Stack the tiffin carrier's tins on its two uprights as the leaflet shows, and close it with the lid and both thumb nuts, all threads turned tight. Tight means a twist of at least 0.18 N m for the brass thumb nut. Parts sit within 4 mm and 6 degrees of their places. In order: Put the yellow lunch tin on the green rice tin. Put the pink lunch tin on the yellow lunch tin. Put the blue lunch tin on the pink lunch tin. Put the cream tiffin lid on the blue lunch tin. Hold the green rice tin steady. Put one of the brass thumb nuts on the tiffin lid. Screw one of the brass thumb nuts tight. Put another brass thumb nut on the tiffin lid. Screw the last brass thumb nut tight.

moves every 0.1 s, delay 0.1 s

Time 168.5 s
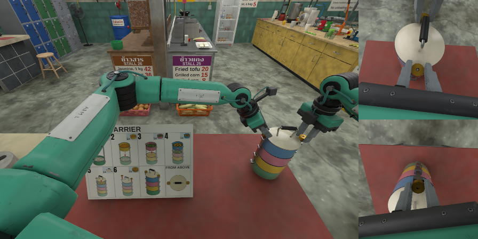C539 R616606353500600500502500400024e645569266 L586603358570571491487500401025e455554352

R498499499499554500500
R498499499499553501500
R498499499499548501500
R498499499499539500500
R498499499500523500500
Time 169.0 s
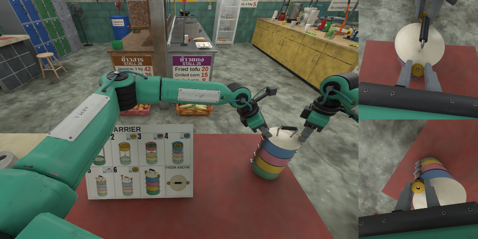C539 R616606353500600500423500436024e644571266 L586603358570571491487500401025e456554352

hold
hold
hold
R498499499500500501510
R498499499500500501506
hold
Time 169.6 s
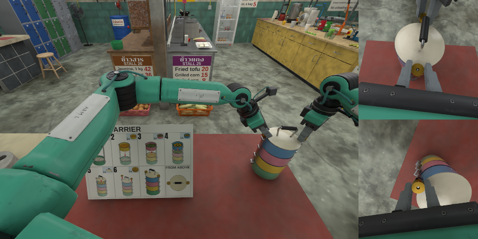C539 R616606353500600500418500442034e644571266 L586603358570571491487500401025e456554352

hold
R499494500500497500500
R499485500500491500500
R499482499500479500500
R499489499500463499500
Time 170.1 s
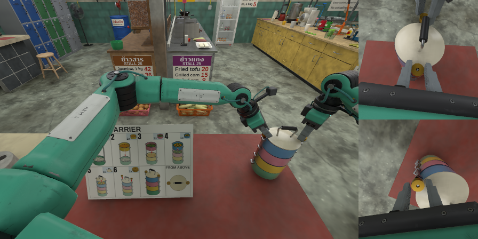C539 R616603353499600500425499434030e644569266 L586603358570571491487500401025e456554352

R499497499501452499500
R499499499501448500500
R499499499500448500500
R499499500500448500500
R498499500501448500500
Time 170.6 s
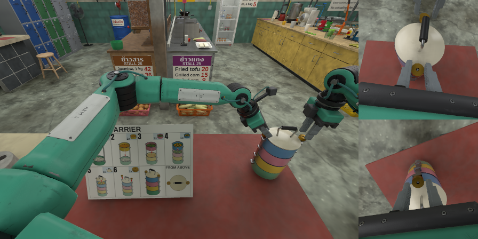C539 R616601353500600500504500400030e644568267 L586603358570571491487500401025e456554352

R499499499501448500500
R499499499501448500500
R499499499500448500500e499495502
R499498499501447499500
R499498499501448499500
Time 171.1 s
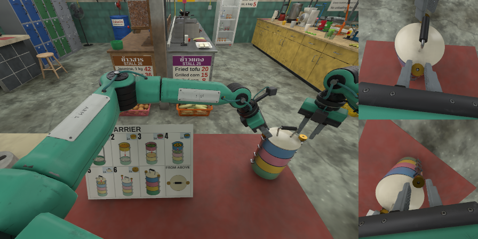C539 R616602353500600499584500446030e645566266 L586604358570571491487500401025e456555352

R498499499500448500500
R498499500500448500500
R499499500501448500500
R499499499501448500500
R499498499500448500500
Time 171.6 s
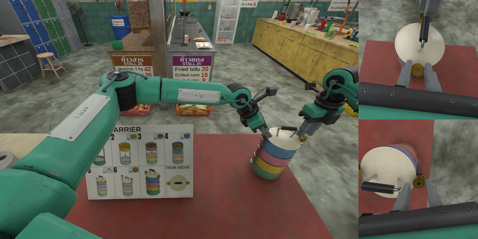C539 R616602353500600500588500548030e645565266 L586604358570571491487500401025e456555352

R499498499500447500500
R498499499500447500500
R499499499501448500500
R499499499501448500500
R499498499501448500500
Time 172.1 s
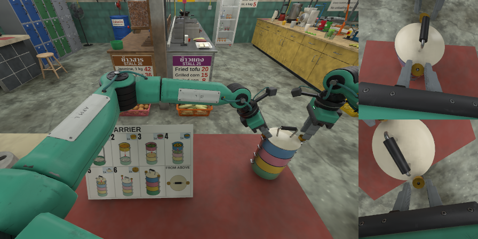C539 R616602353500600500510500599030e645564265 L586604358570571491487500401025e456555352

R499498500500448500500
R499499500500448499500
R498499499501448499500
R498499499501448500500
R499502499500456500500
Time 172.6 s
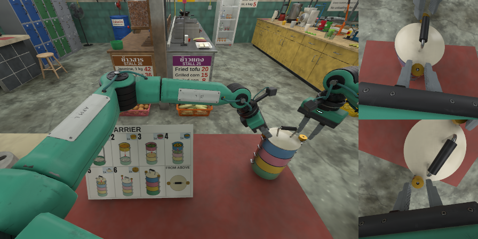C539 R616602353500600501431500572030e646564265 L586604358570571491487500401025e456555352

R499508499500472500500
R499511499500486500500
R499510499
R499506499500499500500
hold
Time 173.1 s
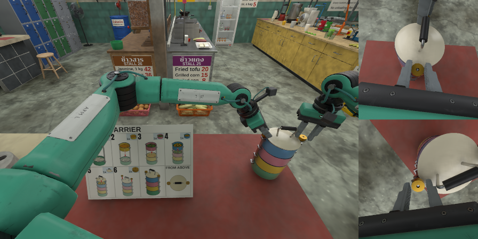C539 R616606353499600500409499542030e646566265 L586604358570571491487500401025e455555352

hold
R499499499500500499470
hold
hold
hold
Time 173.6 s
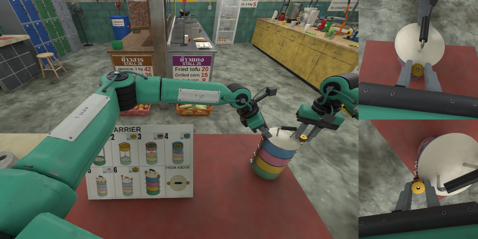C539 R616607353500600500409500541024e646566265 L586604358570571491487500401025e456555352

R498499500500502500500
R498499500500515500500
R498499500500529500500e498497504
R498499500500540500500
R498499499499547500500
R498499499499550500500
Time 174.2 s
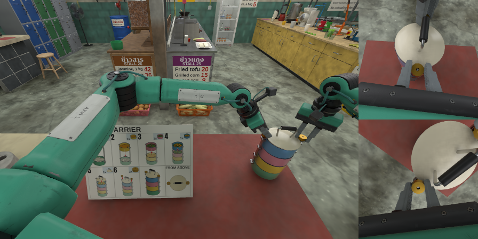C539 R616607353500600500437500578024e646565265 L586604358570571491487500401025e456555352

R498499499500551500500
R498499499500551500500
R499499499499551500500
R498499499499551500500
R498499499500550500500
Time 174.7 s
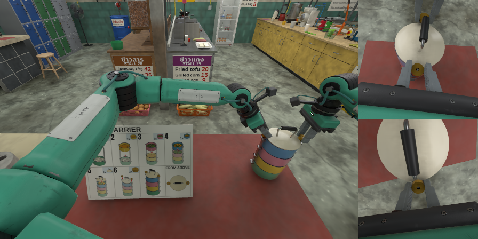C539 R616607353500600500526500597024e645566265 L586604358570571491487500401025e456555352

R498499499500550501500
R498499499500551501500
R498499499499551500500
R498499499499551500500
R498499499500550501500
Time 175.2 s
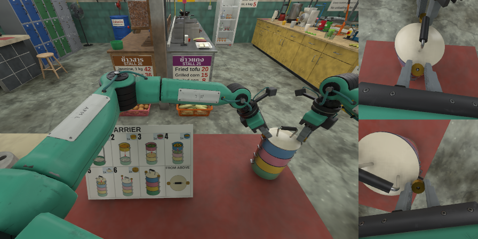C539 R616607353501600500593499536024e645568265 L586604358570571491487500401025e455555352

R498499499500551501500
R498499499499551501500
R498499499499551501500
R498499500500552500500
R498499500500552500500
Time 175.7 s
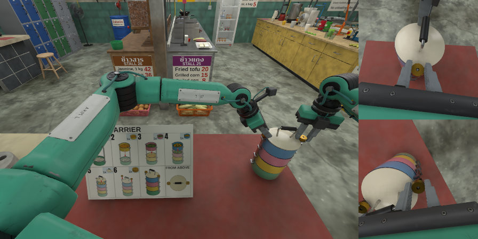C539 R616607353500600500585500448025e645569265 L586604358570571491487500401025e456555352

R498499499500546500500
R498499500500537500500
R498499500500522500500
R498499500500509500500
hold
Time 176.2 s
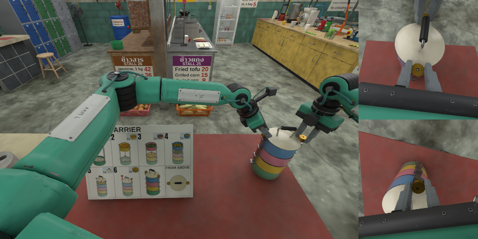C539 R616607353500600500538500407025e645570266 L586604358570571491487500401025e456555352

hold
R498498500500499500510 L499499499500500500510
R498498500500499500506 L499499499500500500508
hold
R499499499
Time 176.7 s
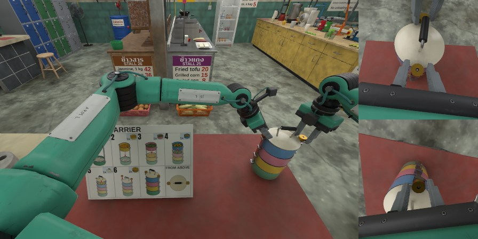C539 R616607353500600500537500407030e645570266 L586604358570571491487500401033e456555352

R499498499 L497497499
R499489499 L491491500
R499479499e499489503 L483484502500499500503
R498468499e500475503 L475476502
R497462497500500500511e500470503 L468471503500500500516
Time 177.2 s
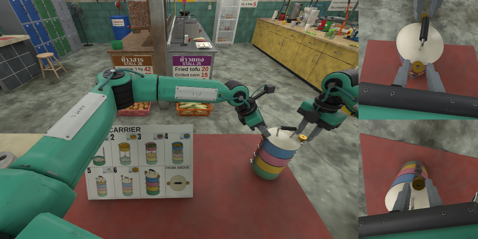C539 R616601353500600500537500407030e645565266 L582599359570571492488500401036e449551352

R494460488 L465469503
R490463478500500500512e506470489 L465472503499501500508
R488470470e510466480 L471479503
R487475468500500500506e509474480 L479485502500500500500
R489483473e506488486 L489493500
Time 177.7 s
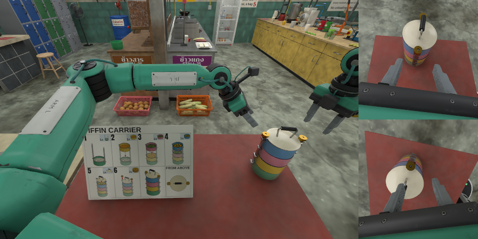C539 R612584343500600500537500407060e649550259 L566586361570571491487500401060e434546351

R492488482
R496494491
R498498496 L499499500
hold
hold
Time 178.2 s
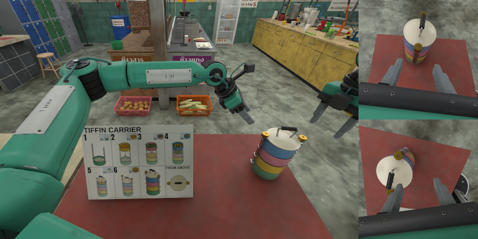C539 R610580337500600500537500407060e650548256 L564585361570571491488500401060e433546351

L499499499
hold
hold
hold
hold
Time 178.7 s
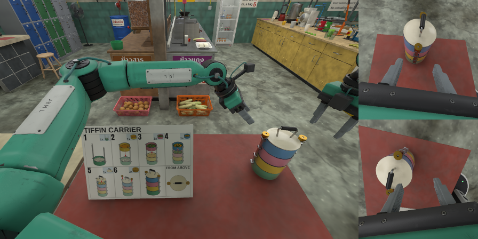C539 R610580337500600500537500407060e650548256 L564585361570571491487500401060e433546351

hold
hold
hold
hold
hold
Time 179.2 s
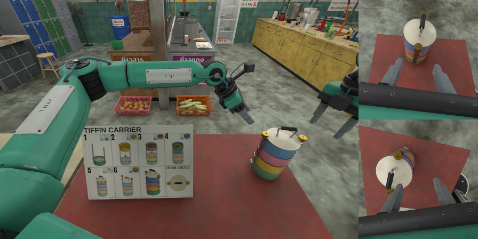C539 R610579337500600500537500407060e650548256 L564585361570571491487500401060e433546351

done
